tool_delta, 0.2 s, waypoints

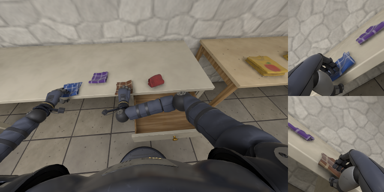R -146 553 413, -6 75 66, -7 -66 75, 24, tips 15 29 124, 21 67 125, 4 67 125, -13 68 122, -28 70 109. L -534 552 384, -5 83 55, 8 55 -83, 34, tips 15 -22 124, 21 -71 126, 4 -71 125, -13 -72 122, -28 -74 109. Base. Head -5 55. Camera 1355, 0 82 57, 100 0 0

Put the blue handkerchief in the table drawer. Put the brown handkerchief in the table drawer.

R500498501502500500501t500498500i501500500m500499500r500500500l500500500 L500501503499500500501t500500500i500499500m500500500r500500500l500500500 B500500500
